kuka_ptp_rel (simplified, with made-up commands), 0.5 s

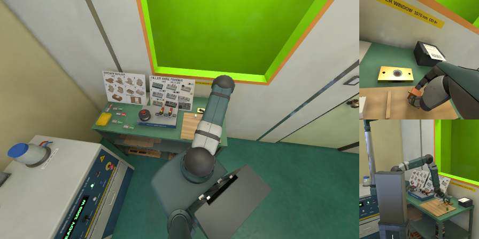R joints 57 68 102 -31 28, 389 -452 894, 29 6 -95, 20 -98 0, 8, tips 15 30 124, 15 62 126, 6 43 74. Torso joints 857. Base. Head -35 56. Camera -2 132 1797, 46 -32 -83, -57 -82 0

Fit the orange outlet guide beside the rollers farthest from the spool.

GRIP(0.0)
SET_thumb({thumb_x 0.1, thumb_y 7.0, thumb_z -1.6})
SET_index({index_x 1.7, index_y -8.3, index_z -2.2})
SET_middle({middle_x 0.0, middle_y 0.1, middle_z -3.1})
